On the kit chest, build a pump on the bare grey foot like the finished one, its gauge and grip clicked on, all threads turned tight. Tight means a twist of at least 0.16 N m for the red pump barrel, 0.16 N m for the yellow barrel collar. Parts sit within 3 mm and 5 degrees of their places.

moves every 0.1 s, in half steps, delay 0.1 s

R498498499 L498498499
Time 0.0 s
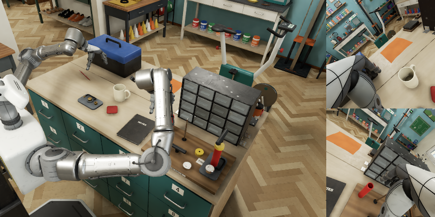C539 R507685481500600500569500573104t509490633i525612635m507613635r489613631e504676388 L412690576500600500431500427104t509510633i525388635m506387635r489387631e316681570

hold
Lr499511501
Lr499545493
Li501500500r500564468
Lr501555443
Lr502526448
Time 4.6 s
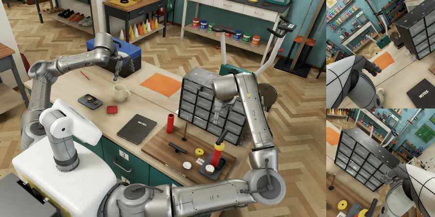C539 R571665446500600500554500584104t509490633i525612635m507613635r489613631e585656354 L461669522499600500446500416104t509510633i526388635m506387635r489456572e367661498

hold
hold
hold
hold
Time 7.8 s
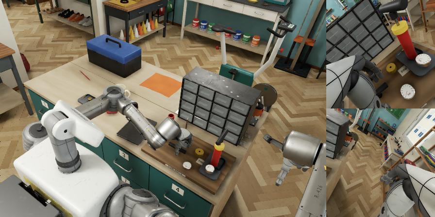C539 R615665375499600500581501559104t509490633i525612635m507613635r489613631e553629285 L540727444499600500434500425061t512488634i525411635m506410636r489456571e455682481

R496498500 L513508484
hold
hold
hold
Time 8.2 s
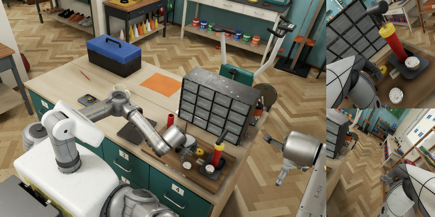C539 R615665375499600500581501559104t509490633i525612635m507613635r489613631e553629285 L543729441500600500434500425061t512488634i525411635m506410636r489456571e456683479

hold
hold
R495496497
L496496500
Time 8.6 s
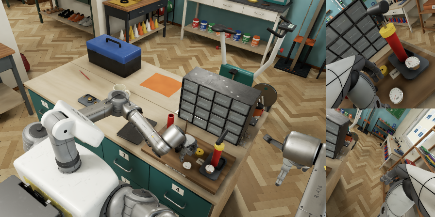C539 R615665375499600500581501559104t509490633i525612635m507613635r489613631e553629285 L543729441500600500434500425061t512488634i525411635m506410636r489456571e456683479

R494496499 L494496499
hold
hold
hold
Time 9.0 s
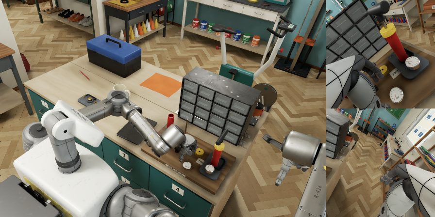C539 R615665374499600500581500559104t509490633i525612635m507613635r489613631e553629284 L543728441500600500434500425061t512488634i525411635m506410636r489456571e456683479

L499510497
L502524496
L505540496
L507550495e508522489
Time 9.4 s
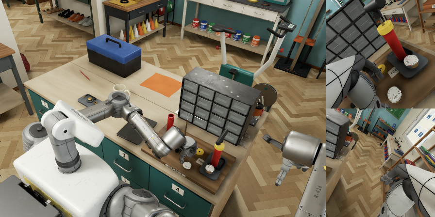C539 R615665374499600500581501559104t509490633i525612635m507613635r489613631e553629284 L544734441500600500434500425061t512488634i525411635m506410636r489456571e457686478

L505550496
L500544496t500497500i500502500m500502499
L498538499t500498500i500501500m500501499
L497526501t501488499i500505500m500506499r500500499
